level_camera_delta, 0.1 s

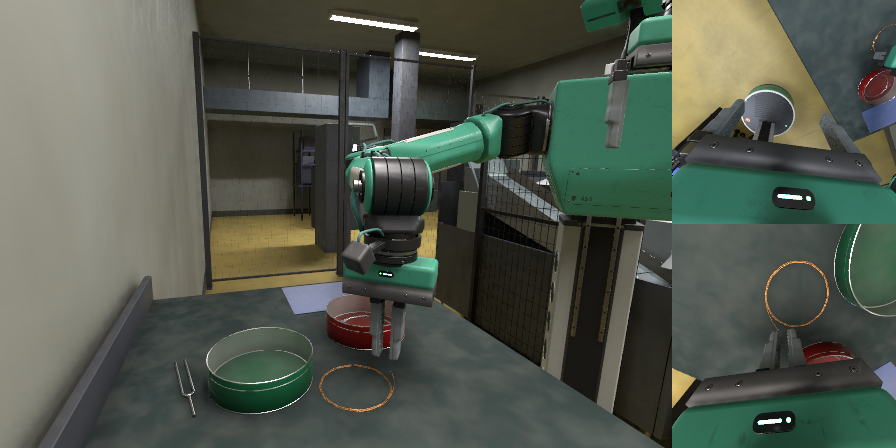R 68 238 422, -1 100 1, -93 -1 36, 12. L 379 -31 393, 0 100 0, -90 0 45, 110. Camera 275, 0 18 98, 100 -1 0

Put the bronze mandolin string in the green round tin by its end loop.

R499502499500500500500 L500500500500500500500
